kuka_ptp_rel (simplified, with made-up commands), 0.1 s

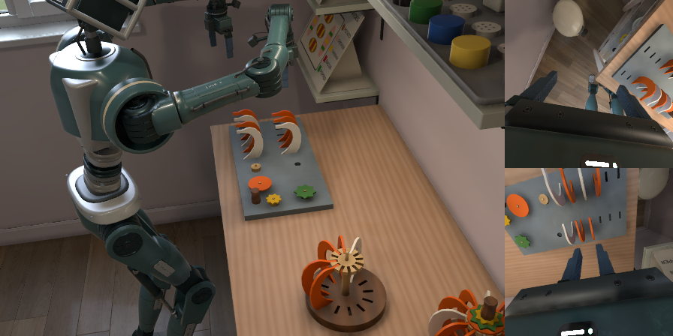R joints 97 15 -86 67 -86 98 -105, 548 -67 1102, 0 0 -100, 38 92 0, 27. L joints 105 47 -97 88 -80 95 -139, 507 260 1105, 0 0 -100, 0 -100 0, 110. Torso joints 452. Base. Camera -266 -1371 1902, 37 72 -59, 86 -51 -7

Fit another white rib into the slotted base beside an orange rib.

R: PTP_REL {A1 0.01, A2 0.10, A3 0.02, A4 0.15, A5 0.01, A6 -0.01, A7 0.05}
L: PTP_REL {A1 0.04, A2 0.00, A3 0.01, A4 0.09, A5 0.00, A6 0.02, A7 0.09}
SET_base({forward -6.5, left -13.0, turn_left -0.12})
